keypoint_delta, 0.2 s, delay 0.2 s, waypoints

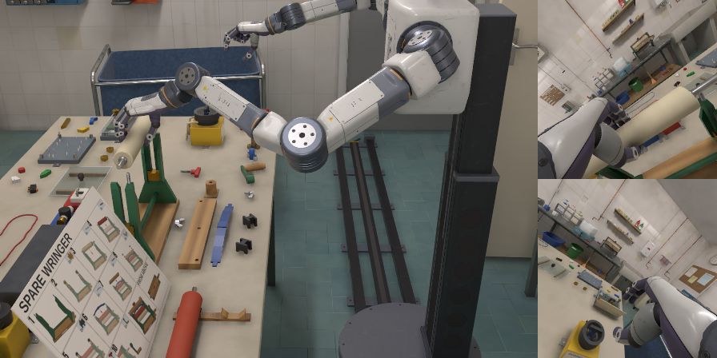R -118 550 2024, -49 87 7, -86 -49 12, 52, tips 15 13 124, 24 80 125, 7 80 125, -10 40 66, -22 39 59. L -342 593 1417, -32 95 1, 94 32 -4, 40, tips 15 -17 125, 21 -72 126, 4 -72 126, -12 -73 122, -27 -69 109. Base. Camera 882, -1 45 89, 100 2 0

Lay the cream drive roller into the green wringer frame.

R501500500503501499496497501t500500500i500501500m500500500r500500500l500500500 L498506506485496500513505499t500475494i500512497m501507498r500502500l501502501 B500500500
